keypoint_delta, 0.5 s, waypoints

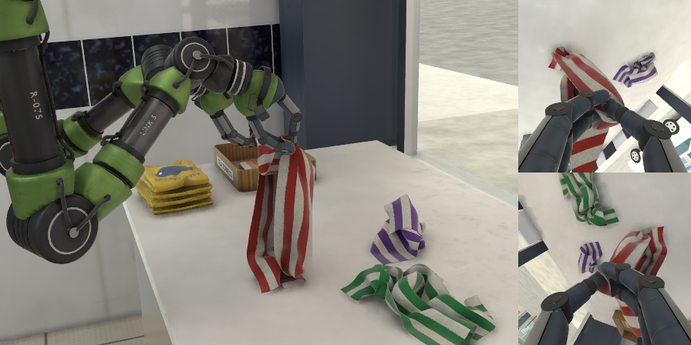R 35 315 1167, 43 86 28, -89 46 -4, 0, tips 0 -5 146, 12 3 147, -12 5 147. L -36 350 1327, 52 86 3, 66 -42 62, 0, tips 0 7 145, 12 -3 147, -12 -3 147. Base. Camera 644, -2 30 95, 100 5 0

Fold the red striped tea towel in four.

R501452539498506484498506480t500525485i500481490m500479489 L482546514514490475518486469t500475485i500519489m500521489 B500500500
